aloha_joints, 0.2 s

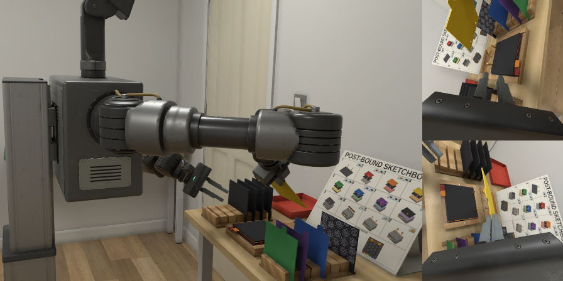R joints 91 44 -92 127 -46 -33 58, 556 -119 221, 60 49 -63, 73 -1 69, 1. L joints 34 42 -68 135 -1 -58 -18, 476 88 125, 73 -52 -44, -52 0 -85, 20. Torso joints 737. Base. Camera -143 -1144 544, 41 89 -17, 91 -41 3
[0.592, 0.740, -1.187, 2.353, -0.018, -1.007, -0.310, 0.18, 1.583, 0.767, -1.612, 2.210, -0.802, -0.573, 1.009, 0.01, 0.737, 0.000, 0.000, 0.000]

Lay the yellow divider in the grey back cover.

[0.974, 0.812, -1.374, 2.390, -0.465, -0.990, 0.379, 0.18, 1.507, 0.744, -1.636, 2.264, -0.698, -0.763, 0.907, 0.00, 0.738, 0.000, 0.000, 0.000]
